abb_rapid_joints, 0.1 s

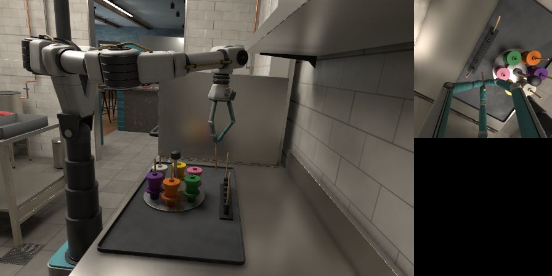R joints 86 31 -77 71 -98 99 38, 625 -131 215, 1 0 -100, -100 -2 -1, 3, tips 0 -6 199, 7 5 200, -8 4 200. Torso joints 452. Base. Camera 639 -1026 462, -6 96 -26, 100 8 6
MoveAbsJ [86.3,31.2,-76.7,71.3,-97.6,99.1,37.9], vmax, fine, tool0;
g_MoveTo 2.9;
Set_thumb [0.0,-6.2,199.1];
Set_index [7.4,4.5,200.1];
Set_middle [-7.7,4.1,199.7];
Set_torso [452.3];
Set_base [0.0,0.0,0.0];

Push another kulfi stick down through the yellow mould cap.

MoveAbsJ [86.8,35.3,-75.3,83.9,-94.6,102.3,46.6], vmax, fine, tool0;
g_MoveTo 0.1;
Set_thumb [0.0,-5.3,198.8];
Set_index [2.7,3.8,198.8];
Set_middle [-3.7,3.1,198.5];
